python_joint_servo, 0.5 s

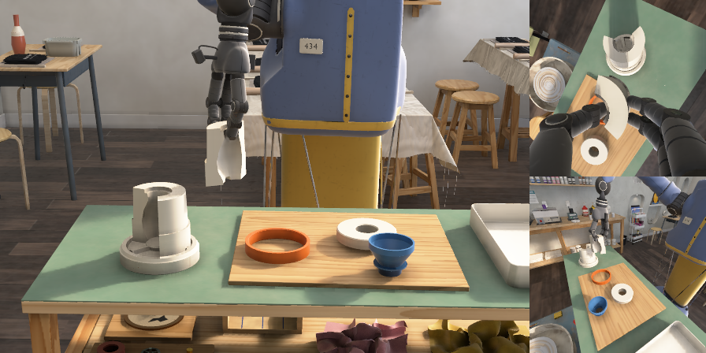R joints 132 31 -126 111 -66 18 -46, 763 -179 262, 18 -4 -98, -85 -52 -13, 28, tips 0 -26 176, 15 23 178, -15 25 178. Torso joints 656. Camera 2259 97 664, -94 -12 -32, -13 99 1
arm.servo_j([2.309, 0.541, -2.200, 1.940, -1.152, 0.311, -0.805])
arm.gripper.move(0.028)
arm.move_thumb(0.000, -0.026, 0.176)
arm.move_index(0.015, 0.023, 0.178)
arm.move_middle(-0.015, 0.025, 0.178)
torso.move(0.656)

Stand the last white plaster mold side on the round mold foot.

arm.servo_j([2.294, 0.661, -2.195, 1.826, -1.140, 0.371, -1.600])
arm.gripper.move(0.013)
arm.move_thumb(0.000, -0.004, 0.167)
arm.move_index(0.015, 0.004, 0.171)
arm.move_middle(-0.015, 0.007, 0.172)
